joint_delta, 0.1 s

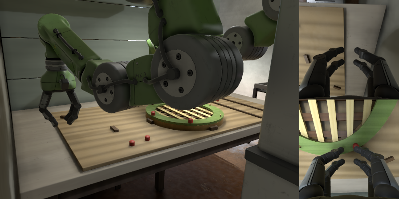R joints 0 49 22 26 140 120 50, 685 -192 75, 0 1 -100, 0 100 1, 23, tips 18 -20 147, 18 19 148, -18 19 147, -18 -20 147. L joints 15 -28 90 55 112 157 8, 446 293 112, 0 0 -100, 0 100 0, 24, tips 19 20 146, 18 -20 147, -18 -20 146, -18 20 147. Torso joints 671. Base. Camera -240 411 350, 82 -51 -25, -52 -85 3

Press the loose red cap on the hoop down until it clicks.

R488436582526458563473514t500500501i500513504m500500500r500500500 L502494506503499502497501t500501500i500499500m500501500r500500500 B500500500
